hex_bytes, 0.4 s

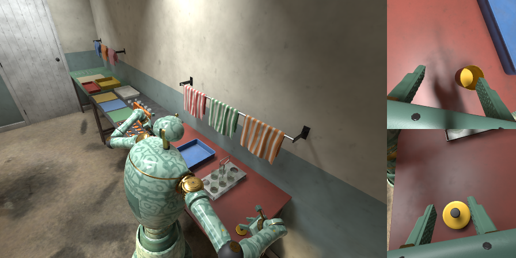R 297 994 605, -45 71 55, 78 0 63, 50. L -311 925 1357, 49 87 8, 16 -1 -99, 80. Base. Camera 1084, 1 55 84, 100 -2 0

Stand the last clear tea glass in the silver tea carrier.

8008008008008008008C044173965184E7F676844E800800800
